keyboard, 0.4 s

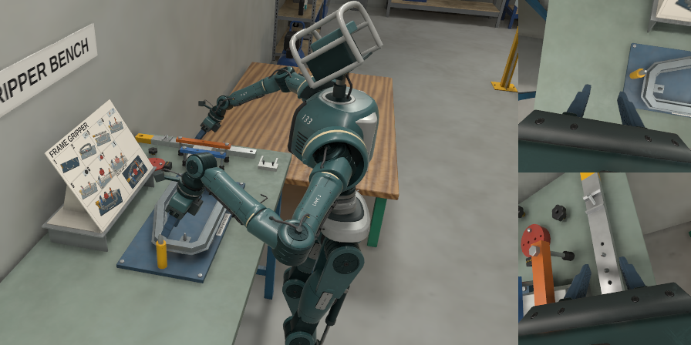R -221 1038 2001, -57 82 -7, 20 22 96, 52. L -196 830 1085, -40 92 -2, 25 13 96, 49. Base. Camera 1086, 2 51 86, 100 -5 0

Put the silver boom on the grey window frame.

R> a4 f18 w4 i3
